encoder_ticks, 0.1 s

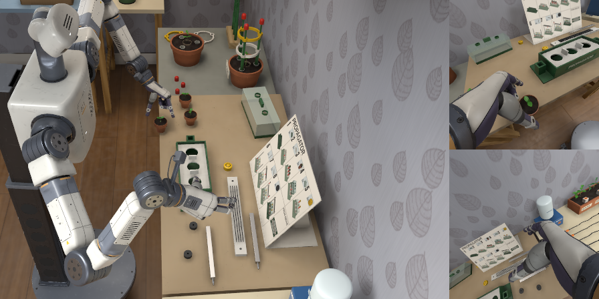R joints 37 49 10 113 -111 93 -104, 543 -328 1243, 29 77 -57, 86 -47 -19, 96, tips 15 -12 123, 24 105 124, 6 106 125, -10 40 66, -21 39 60. L joints 17 102 -78 117 64 13 42, 313 396 869, 0 -45 -89, -100 -1 0, 64, tips 15 8 124, 15 -100 126, 6 -43 74, -10 -40 66, -21 -39 60. Torso joints 759. Camera 522 -1214 2295, 3 71 -71, 100 2 7
2472,2601,2161,3338,782,3105,859,96,15,-12,123,24,105,124,6,106,125,-10,40,66,-21,39,60,2243,3212,1162,3383,2782,2193,2526,64,15,8,124,15,-100,126,6,-43,74,-10,-40,66,-21,-39,60,759

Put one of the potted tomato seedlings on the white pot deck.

2472,2600,2159,3338,781,3105,860,96,15,-12,123,24,106,124,5,106,125,-10,40,66,-21,40,60,2258,3173,1134,3354,2816,2195,2476,48,15,-5,124,15,-90,126,6,-43,74,-10,-41,66,-21,-40,60,759
